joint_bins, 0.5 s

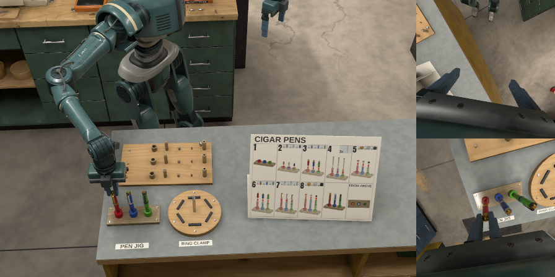R joints 67 86 -75 68 -88 81 -145, 369 -647 150, 2 -1 -100, 80 60 1, 13. L joints 120 32 -101 87 -65 96 -126, 477 152 375, 0 0 -100, 0 100 0, 110. Torso joints 493. Base. Camera 1190 -1234 1441, -40 54 -74, 81 58 -1

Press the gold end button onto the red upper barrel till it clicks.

130 140 131 153 123 126 143 0 129 130 128 130 128 128 128 255 128 128 128 128
